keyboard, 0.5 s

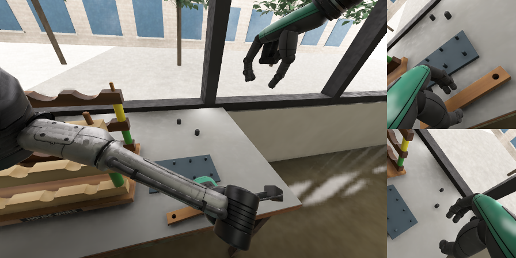R 165 86 330, 1 100 1, -61 0 80, 41, tips 14 19 125, 24 75 125, 6 74 125, -10 40 66, -21 39 60. L 55 409 191, -1 100 0, 31 0 -95, 37, tips 15 -22 124, 23 -74 125, 6 -74 125, -10 -40 65, -21 -39 59. Base. Head -12 22. Camera 1198, 3 59 81, 100 -5 0

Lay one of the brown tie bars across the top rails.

L> f14 index 0 1 0 middle 0 2 0 little 0 0 -1
